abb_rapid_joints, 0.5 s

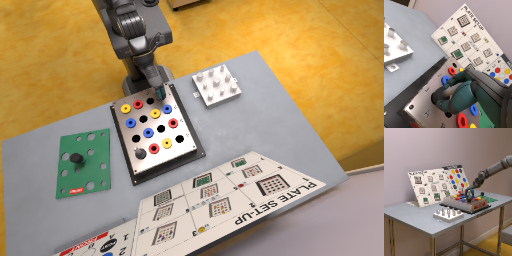R joints 3 12 3 109 -3 22 3, 539 15 87, 1 0 -100, 100 -1 1, 27, tips 13 20 104, 18 60 105, 3 59 105. Torso joints 493. Base. Camera 925 -18 660, -35 13 -93, 39 92 -1
MoveAbsJ [2.7,11.9,3.4,108.7,-3.2,22.1,3.3], vmax, fine, tool0;
g_MoveTo 27.5;
Set_thumb [12.6,19.5,104.1];
Set_index [17.7,60.4,105.1];
Set_middle [3.1,58.8,105.1];
Set_torso [493.0];
Set_base [0.0,0.0,0.0];

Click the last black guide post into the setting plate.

MoveAbsJ [2.4,12.6,3.2,109.7,-3.5,20.5,3.7], vmax, fine, tool0;
g_MoveTo 12.6;
Set_thumb [14.6,39.1,98.2];
Set_index [17.0,46.3,101.2];
Set_middle [3.5,52.9,103.2];
Set_base [-0.1,-0.2,0.0];
